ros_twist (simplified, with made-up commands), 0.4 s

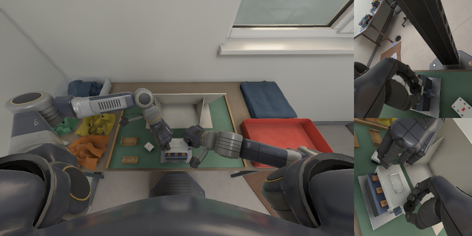R 294 -65 938, 0 0 -100, 78 63 0, 18, tips 12 29 124, 24 64 125, 6 60 125, -9 41 57, -21 40 52. L 291 69 938, 0 0 -100, 82 57 0, 19, tips 15 -29 124, 23 -63 125, 6 -63 125, -10 -41 58, -21 -40 52. Base. Head 0 58. Camera 101 -2 1472, 53 0 -85, 0 -100 0

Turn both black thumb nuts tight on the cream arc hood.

right_twist: {linear: {x: 0.000, y: 0.001, z: 0.000}, angular: {x: 0.00, y: 0.01, z: 0.57}}
right_gripper: {position: 0.027}
right_thumb: {thumb_x: -0.005, thumb_y: -0.026, thumb_z: 0.001}
right_index: {index_x: 0.001, index_y: 0.016, index_z: 0.000}
right_middle: {middle_x: 0.000, middle_y: 0.017, middle_z: 0.000}
right_ring: {ring_x: 0.000, ring_y: 0.000, ring_z: 0.000}
right_little: {little_x: -0.001, little_y: -0.003, little_z: 0.003}
left_twist: {linear: {x: 0.002, y: 0.000, z: 0.000}, angular: {x: -0.01, y: -0.01, z: 0.56}}
left_gripper: {position: 0.027}
left_thumb: {thumb_x: -0.001, thumb_y: 0.026, thumb_z: 0.003}
left_index: {index_x: 0.000, index_y: -0.018, index_z: 0.002}
left_middle: {middle_x: 0.000, middle_y: -0.020, middle_z: 0.002}
left_ring: {ring_x: 0.000, ring_y: 0.000, ring_z: 0.006}
left_little: {little_x: -0.001, little_y: 0.000, little_z: 0.002}
cmd_vel: {linear: {x: 0.000, y: 0.000}, angular: {z: 0.000}}
head: {pan: 0.00, tilt: 0.00}
